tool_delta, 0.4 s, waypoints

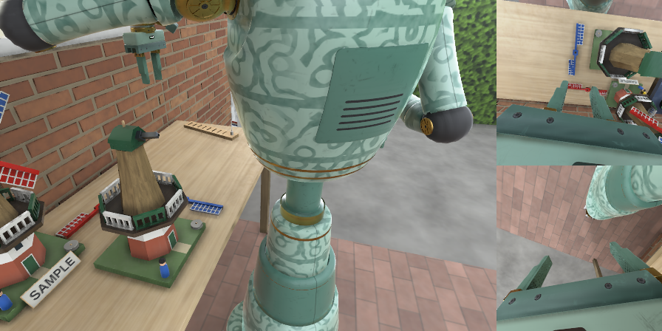R 407 443 862, 0 100 -1, -94 0 -34, 110. L -279 196 825, 1 100 -1, -41 0 -91, 42. Base. Camera 1402, 0 51 86, 100 1 0

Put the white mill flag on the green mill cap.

R501501500500498500500 L500501500501500501500 B564473464
